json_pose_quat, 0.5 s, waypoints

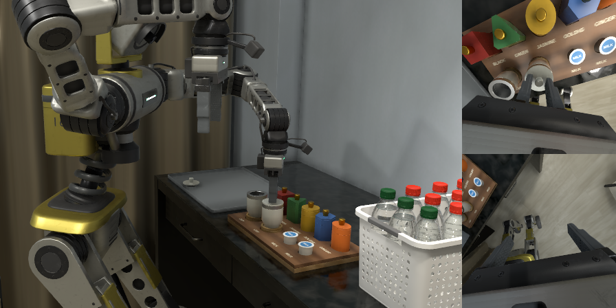R 304 -265 391, 0 0 -100, 0 -100 0, 110. L 401 161 114, 0 0 -100, 0 -100 0, 26. Base. Camera 485 -1259 576, -14 96 -24, 99 14 2
{"right": {"position": [0.304, -0.265, 0.391], "rotation": [0.000, -1.000, 0.000, 0.000], "gripper": 0.110}, "left": {"position": [0.401, 0.161, 0.114], "rotation": [0.001, -1.000, -0.002, 0.000], "gripper": 0.026}, "base": [0.000, 0.000, 0.000]}

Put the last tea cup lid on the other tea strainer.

{"left": {"position": [0.386, 0.181, 0.144], "rotation": [0.003, -1.000, -0.001, 0.000]}, "base": [-0.001, 0.000, 0.000]}
